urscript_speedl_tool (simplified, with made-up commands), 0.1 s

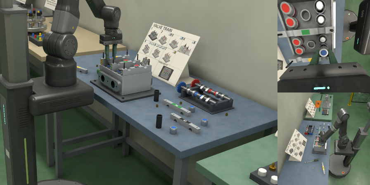R -117 538 1869, 0 100 -1, -82 0 -57, 29. Base. Camera 695, 2 36 93, 100 -5 0

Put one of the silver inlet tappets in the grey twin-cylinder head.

speedl(in_tool([-0.001, -0.002, 0.017, 0.00, 0.00, 0.00]), a=5)
rq_move(254)
set_base([0.000, 0.000, 0.00])
